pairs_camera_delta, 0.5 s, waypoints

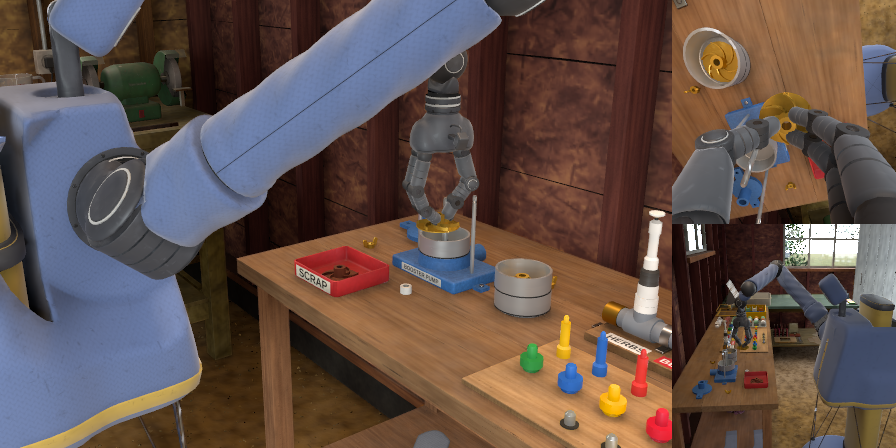R 185 -25 1366, 2 94 33, -97 10 -22, 8, tips 0 -16 176, 15 15 177, -15 14 177. Base. Camera 594, -2 -95 -32

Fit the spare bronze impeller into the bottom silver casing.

position x=+23 y=-74 z=+72 rotation rx=-0.1 ry=+0.0 rz=+0.0 grip=-8 thumb thumb_x=+0 thumb_y=+29 thumb_z=-16 index index_x=+0 index_y=-21 index_z=-10 middle middle_x=+0 middle_y=-22 middle_z=-10 | base forward=+0 left=+0 turn_left=+0.0
